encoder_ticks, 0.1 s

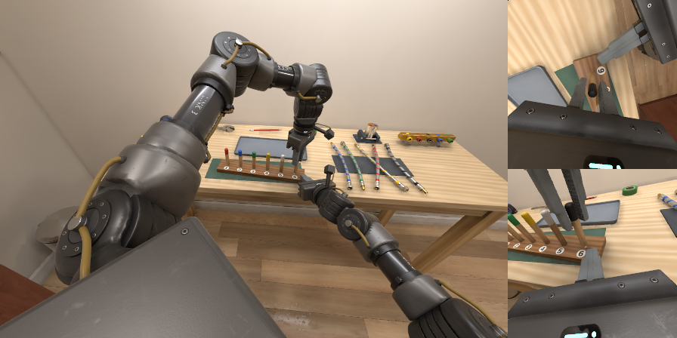R joints 60 -21 -80 49 -10 -14 -122, 593 354 33, 45 83 -33, 88 -47 0, 0. L joints 114 35 -131 76 -69 25 -133, 600 401 86, 0 0 -100, -99 -16 0, 23. Torso joints 649. Camera 103 64 534, 49 58 -65, 76 -64 0
2732,1811,1139,2603,1939,1890,661,0,3343,2450,562,2911,1260,2334,539,23,649

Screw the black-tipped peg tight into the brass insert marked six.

2732,1806,1138,2590,1930,1892,663,0,3315,2463,624,2892,1212,2306,835,23,649
